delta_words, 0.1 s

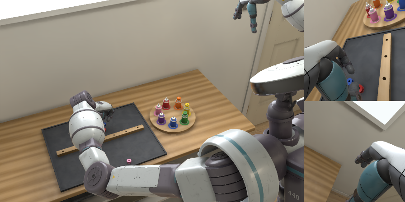R 439 741 1453, 0 100 0, -36 0 93, 119, tips 21 -14 152, 30 130 154, 6 130 155. L -229 1217 1266, 1 100 0, -50 0 -87, 12, tips 24 -35 134, 26 -80 136, 9 -54 93. Camera 1272, 0 64 77, 100 -1 0

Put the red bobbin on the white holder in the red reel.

R right 0t500500500 L left 14 down 19 near 2 tipaway 0 open 1t500501500i500500500m500500500
